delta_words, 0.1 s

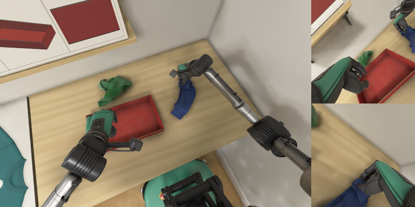R 137 644 388, 7 98 -17, -28 19 94, 4, tips 15 33 125, 22 51 126, 4 52 127, -13 47 121, -28 49 109. L -145 498 120, -1 100 7, 17 8 -98, 18, tips 15 -30 124, 21 -63 125, 4 -63 125, -13 -64 122, -28 -66 109. Base. Camera 676, 0 93 38, 100 0 0

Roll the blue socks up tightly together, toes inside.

R up 7 near 3 tipaway 7 cw 2 tipleft 2 close 4t502520493i498491497m501492496r500500500l500500500 L right 0 close 1t501500500m501499500r500501500l500500500 B500500500
